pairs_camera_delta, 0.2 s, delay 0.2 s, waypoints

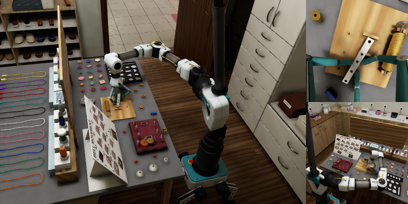R -236 3 1824, -1 81 58, -100 2 -4, 29, tips 0 -20 167, 18 11 167, -18 11 167. Base. Camera 1228, 6 -74 -67

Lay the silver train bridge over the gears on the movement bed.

position x=+0 y=+0 z=+0 grip=-7 thumb thumb_x=+0 thumb_y=+0 thumb_z=+0 index index_x=-1 index_y=-1 index_z=+0 middle middle_x=+7 middle_y=-4 middle_z=+0 | base forward=+0 left=+0 turn_left=+0.0
